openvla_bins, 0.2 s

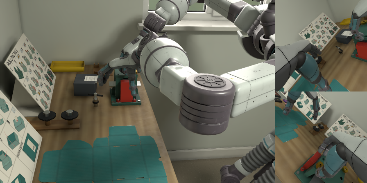R -30 -102 1437, -8 89 45, -88 14 -44, 55, tips 16 15 154, 34 90 154, 9 90 154. L -80 -20 1225, -18 85 50, 91 33 -24, 119, tips 21 13 152, 34 -129 154, 9 -130 155. Base. Camera 758, 5 -88 -47

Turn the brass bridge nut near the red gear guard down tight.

128 129 126 128 128 128 83 130 131 128 128 128 128 128 128 128 128 128 128 128 128 128 255 128 128 128 128 128 128 128 128 128 128 128 128
